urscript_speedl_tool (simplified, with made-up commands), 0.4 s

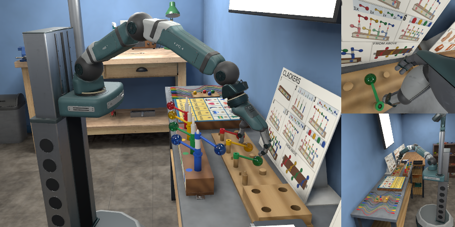R 241 438 973, -3 98 20, 65 17 -74, 65, tips 15 7 124, 24 86 125, 6 86 125. Base. Camera 541, -1 32 95, 100 2 0

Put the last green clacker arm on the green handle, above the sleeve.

speedl(in_tool([0.094, 0.001, 0.053, 0.15, -0.10, -0.16]), a=5)
rq_move(83)
set_thumb([0.000, 0.000, 0.000])
set_index([0.000, 0.000, 0.000])
set_middle([0.000, 0.000, 0.000])
set_base([0.000, 0.000, 0.000])
